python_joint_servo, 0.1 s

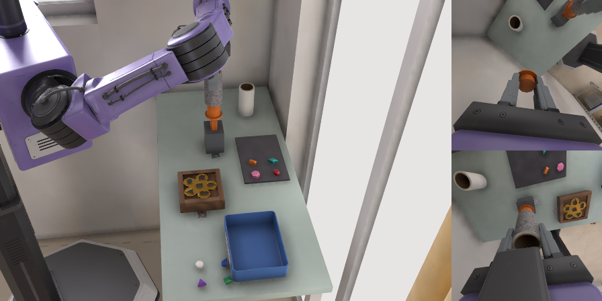R joints 120 26 63 96 90 90 -121, 496 -77 240, 0 0 -100, -43 -90 0, 47. L joints 137 3 29 65 6 -94 151, 593 120 338, 0 0 -100, -99 -14 0, 31. Torso joints 717. Base. Camera -57 -1054 980, 39 64 -66, 86 -52 1
right.servo_j([2.098, 0.453, 1.096, 1.680, 1.565, 1.574, -2.106])
right.gripper.move(0.047)
left.servo_j([2.396, 0.058, 0.503, 1.128, 0.106, -1.633, 2.630])
left.gripper.move(0.031)
torso.move(0.717)
base.move(0.000, 0.000, 0.000)

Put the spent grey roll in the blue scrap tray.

right.servo_j([2.127, 0.451, 1.106, 1.665, 1.579, 1.613, -2.136])
right.gripper.move(0.046)
left.servo_j([2.395, 0.057, 0.503, 1.127, 0.106, -1.633, 2.630])
left.gripper.move(0.000)
